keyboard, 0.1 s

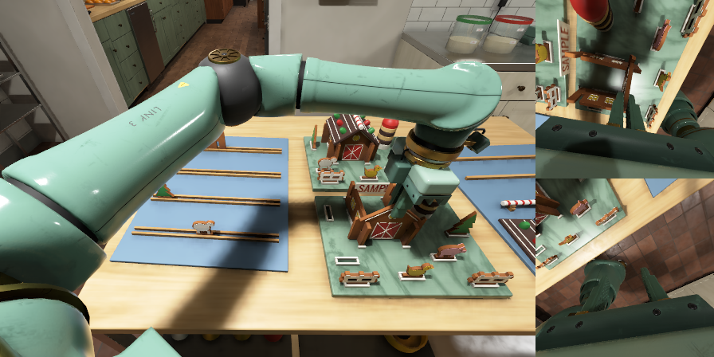R 374 286 85, 0 100 1, 95 1 -32, 55. L 236 347 291, -1 100 0, 0 0 -100, 6. Base. Head 34 43. Camera 465, 0 68 73, 100 0 0

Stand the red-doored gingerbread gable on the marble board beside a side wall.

L> f2 s1 x1
